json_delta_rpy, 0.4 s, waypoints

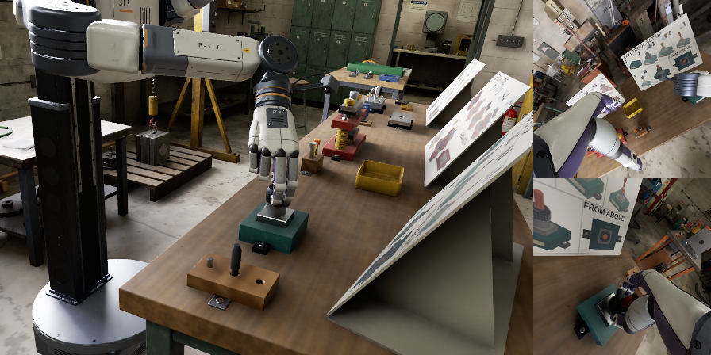R 658 -332 928, 0 0 -100, 46 -89 0, 32, tips 16 24 124, 24 71 125, 6 72 125, -10 43 56, -22 42 51. L 518 -58 1268, 0 0 -100, -100 0 0, 96, tips 15 12 123, 21 -106 124, 4 -106 125, -13 -107 122, -28 -104 102. Camera 832 -931 1192, -29 89 -36, 93 35 10

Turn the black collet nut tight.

{"right": {"position": {"x": -0.4, "y": -1.7, "z": -0.1}, "rotation": {"roll": 0.0, "pitch": 0.1, "yaw": -20.1}, "grip": 0.19, "thumb": {"thumb_x": -0.2, "thumb_y": 5.8, "thumb_z": -1.0}, "index": {"index_x": -1.0, "index_y": -2.2, "index_z": 0.0}, "middle": {"middle_x": 0.0, "middle_y": -2.1, "middle_z": 0.0}, "ring": {"ring_x": -0.5, "ring_y": -0.4, "ring_z": 0.5}, "little": {"little_x": 0.7, "little_y": -0.7, "little_z": 0.7}}, "left": {"position": {"x": -0.4, "y": -1.0, "z": 0.1}}}
